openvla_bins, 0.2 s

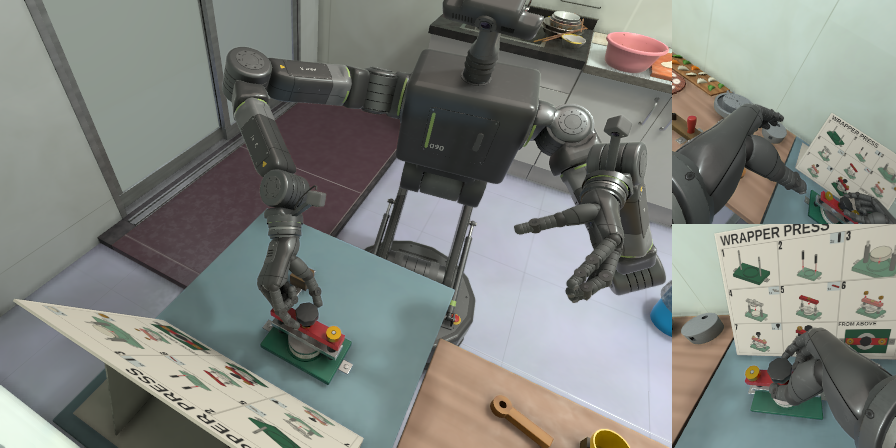R -55 156 710, 49 84 24, -63 53 -57, 27, tips 15 17 124, 15 76 126, 6 43 74, -10 40 66, -21 39 60. L 304 44 575, -90 44 6, -26 -63 73, 96, tips 15 12 123, 21 -106 124, 4 -106 125, -13 -107 122, -28 -104 102. Camera 1515, 6 -71 -71

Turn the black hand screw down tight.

128 128 128 135 122 135 60 128 131 128 128 123 128 128 128 128 128 128 128 128 128 128 128 128 128 128 128 128 255 128 128 128 128 128 128 128 128 128 128 128 128 128 128 128
